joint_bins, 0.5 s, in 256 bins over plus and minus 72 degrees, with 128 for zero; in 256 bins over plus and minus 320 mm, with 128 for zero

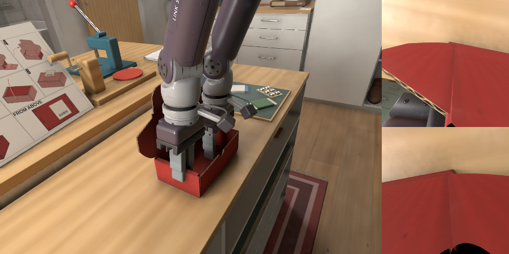R joints -18 57 11 90 5 22 15, 446 -51 14, 0 3 -100, -3 -100 -3, 63. L joints -16 54 6 97 -15 26 27, 449 102 52, 1 12 -99, -4 -99 -12, 16. Torso joints 729. Base. Camera 206 411 407, 48 -70 -53, -85 -52 -7

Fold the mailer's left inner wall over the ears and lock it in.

128 128 128 128 128 128 128 174 135 127 128 131 154 122 98 17 128 128 128 128
